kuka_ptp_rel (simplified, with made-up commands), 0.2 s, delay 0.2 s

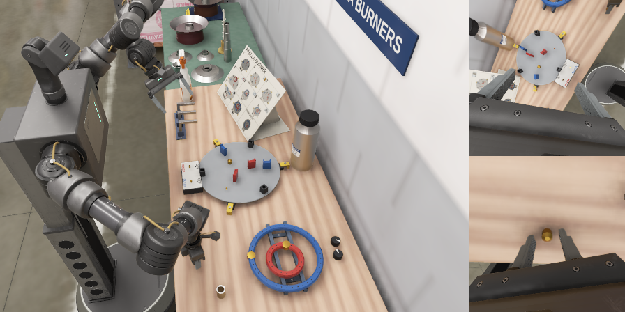R joints 86 47 -122 114 -58 -16 -43, 413 -336 919, 0 0 -100, 27 -96 0, 44. L joints 127 23 -80 137 -81 10 -47, 419 88 1328, 45 -22 -87, -88 -25 -40, 110. Torso joints 877. Base. Camera 459 -1024 2138, 11 70 -71, 99 -16 -1

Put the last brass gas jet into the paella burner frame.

R: PTP_REL {A1 -0.06, A2 -0.09, A3 0.00, A4 -0.17, A5 0.05, A6 0.06, A7 -0.06}
L: PTP_REL {A1 -0.06, A2 0.01, A3 -0.04, A4 -0.10, A5 -0.01, A6 -0.04, A7 -0.13}
